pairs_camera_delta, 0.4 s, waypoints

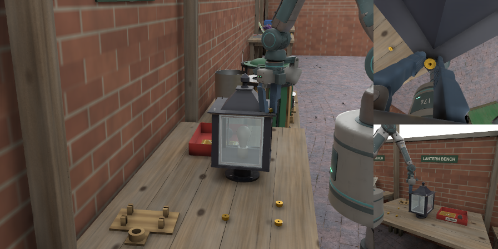R 305 -53 1481, 0 96 29, 88 -14 46, 23. Base. Camera 684, -1 -96 -29

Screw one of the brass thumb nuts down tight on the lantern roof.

position x=+1 y=+2 z=-10 rotation rx=+0.4 ry=+43.0 rz=+13.3 grip=-5 | base forward=+0 left=+0 turn_left=+0.0
